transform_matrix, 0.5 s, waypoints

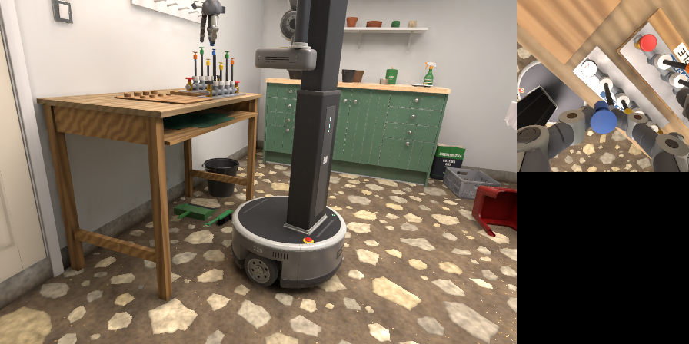R 478 64 1130, 4 -3 -100, 83 -56 5, 13, tips 0 -20 175, 30 95 176, 0 16 177, -30 95 176. Base. Camera -640 1341 999, 51 -80 -32, -84 -55 5
matrix: 0.562 0.826 0.040 0.478 0.827 -0.561 -0.030 0.064 -0.002 0.049 -0.999 1.130; gripper: 0.013; thumb: 0.000 -0.020 0.175; index: 0.030 0.095 0.176; middle: 0.000 0.016 0.177; ring: -0.030 0.095 0.176
base: 0.000 0.000 0.000

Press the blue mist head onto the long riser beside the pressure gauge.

matrix: 0.576 0.815 0.066 0.480 0.817 -0.576 -0.027 0.047 0.016 0.070 -0.997 1.120; gripper: 0.000; thumb: 0.000 -0.007 0.170; middle: 0.000 -0.003 0.168
